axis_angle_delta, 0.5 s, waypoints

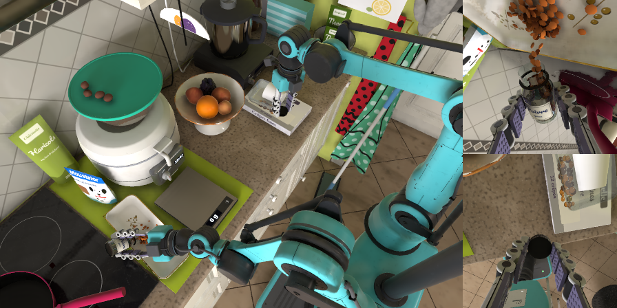R 497 -259 1068, 0 0 -100, -44 -90 0, 34. L 640 351 978, 81 48 -34, -58 51 -64, 40. Camera 225 377 1848, 33 -43 -84, -81 -59 -2

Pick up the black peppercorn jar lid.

right position: 0.2 -0.9 0.8; rotation: -0.16 0.06 -0.99 0.5; gripper: 2.5
left position: -0.5 0.1 -0.3; rotation: -0.80 -0.48 0.35 19.2; gripper: 3.1
